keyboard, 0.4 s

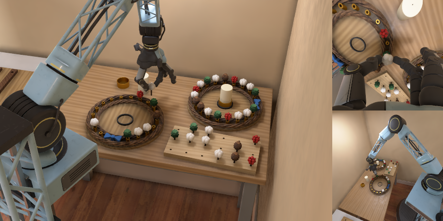R -52 1130 1537, 0 100 0, 79 1 62, 26, tips 0 -26 175, 30 95 177, 0 24 177, -30 94 176. Base. Camera 1271, 1 64 77, 100 -1 0

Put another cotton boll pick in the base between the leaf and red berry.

> a13 f29 w12 x15
